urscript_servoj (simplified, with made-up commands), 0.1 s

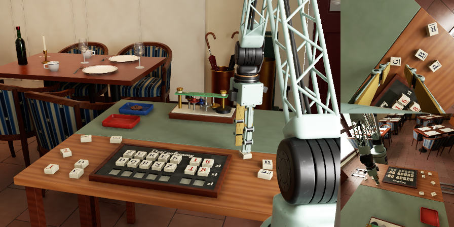R joints 70 34 118 3 29 -103, 264 -608 63, 2 2 -100, -51 86 1, 56. Torso joints 11. Base. Camera 79 854 690, 29 -90 -33, -95 -30 -2
servoj([1.2164, 0.5862, 2.0681, 0.0535, 0.5031, -1.7953])
rq_move(174)
set_torso([0.011])
set_base([0.000, 0.000, 0.0000])

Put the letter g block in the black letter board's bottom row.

servoj([1.2264, 0.6007, 2.0564, 0.0152, 0.4848, -1.8116])
set_base([0.000, 0.000, -0.0001])
